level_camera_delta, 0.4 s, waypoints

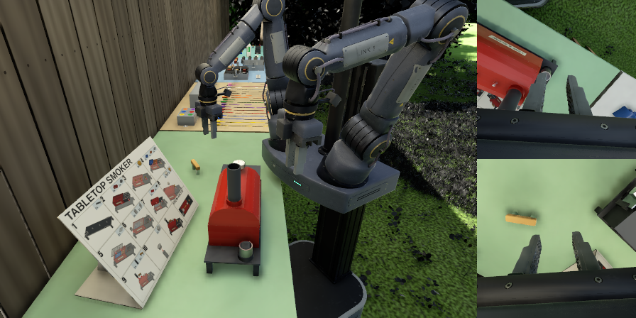R -115 468 1059, -1 100 0, 66 1 -75, 40. L 125 344 595, -1 100 0, 36 0 -93, 26. Base. Camera 675, 0 48 88, 100 1 0

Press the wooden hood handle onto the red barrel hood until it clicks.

R469559485500425499500 L598517464499464500500 B500500500
